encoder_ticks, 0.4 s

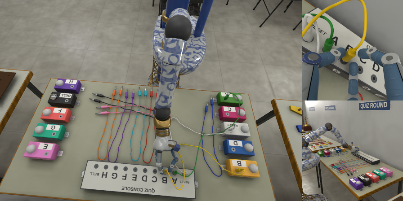R joints 7 55 0 94 -27 -31 106, 767 -30 87, 86 12 -50, 14 -99 -1, 25, tips 0 -22 146, 16 10 145, -16 11 145. Torso joints 530. Base. Camera 858 -104 844, -49 -1 -87, -8 100 3
2125,2676,2043,3113,1744,1700,3258,25,0,-22,146,16,10,145,-16,11,145,530,0,0,2048

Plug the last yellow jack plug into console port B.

2207,2627,2178,3055,1590,1954,3345,23,0,-18,146,16,9,146,-16,9,146,530,0,0,2048
